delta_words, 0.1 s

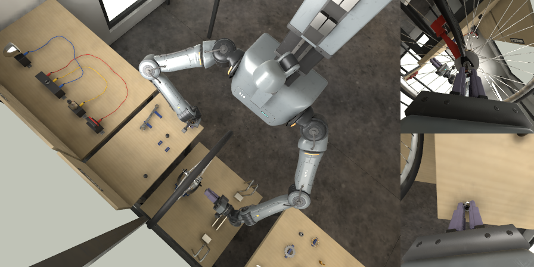R 106 1442 470, 0 100 1, -93 0 37, 14. L 197 1357 60, -75 0 66, -44 -74 -51, 14. Base. Camera 1458, 11 95 28, 99 -11 0

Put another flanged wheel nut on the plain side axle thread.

R up 4 close 14 L right 0 close 14 B500500500
